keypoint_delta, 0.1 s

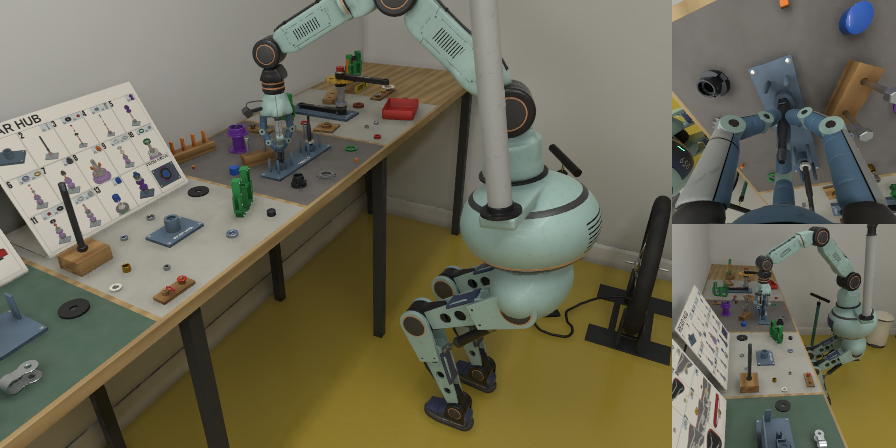R -179 551 1393, 0 100 -2, -20 2 98, 6, tips 0 -12 146, 9 5 146, -10 5 146. Base. Camera 1428, -2 50 87, 100 4 0

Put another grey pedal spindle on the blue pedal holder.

R500510500499500506501500494t499517490i485488489m517488488 B500500500
